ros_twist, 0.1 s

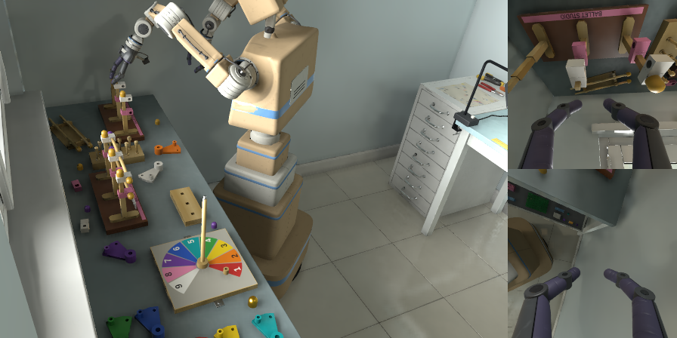R 420 -101 181, 37 0 -93, 85 -40 34, 35, tips 0 -27 146, 0 25 146. L 563 268 224, 38 40 -84, -74 67 -2, 32, tips 0 25 146, 0 -23 147. Base. Camera -583 1604 1051, 29 -76 -58, -90 -42 9

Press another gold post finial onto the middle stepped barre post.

right_twist: {linear: {x: 0.000, y: 0.003, z: 0.001}, angular: {x: 0.00, y: 0.00, z: 0.00}}
right_gripper: {position: 0.035}
right_thumb: {thumb_x: 0.000, thumb_y: 0.000, thumb_z: 0.000}
right_index: {index_x: 0.000, index_y: 0.000, index_z: 0.000}
left_twist: {linear: {x: -0.050, y: 0.240, z: 0.012}, angular: {x: -0.15, y: 0.17, z: -0.23}}
left_gripper: {position: 0.033}
left_thumb: {thumb_x: 0.000, thumb_y: -0.011, thumb_z: 0.000}
left_index: {index_x: 0.000, index_y: 0.000, index_z: 0.000}
cmd_vel: {linear: {x: 0.000, y: 0.000}, angular: {z: 0.00}}
